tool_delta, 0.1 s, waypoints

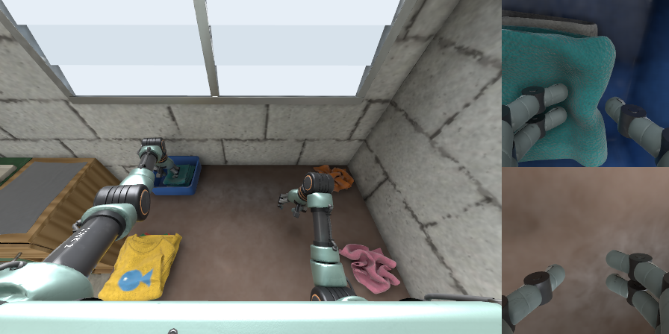R 162 663 327, -21 97 14, -91 -24 32, 36, tips 0 -27 145, 12 26 147, -12 26 146. L -424 695 530, -14 98 14, -99 -14 -1, 33, tips 0 26 146, 12 -23 146, -12 -24 146. Base. Head 0 50. Camera 748, 0 77 64, 100 0 0

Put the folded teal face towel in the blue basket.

R500500500500500500499t500500500i500500500m500500500 L500501500501500501505t500498501i500493502m500496501 B500499500 E500495
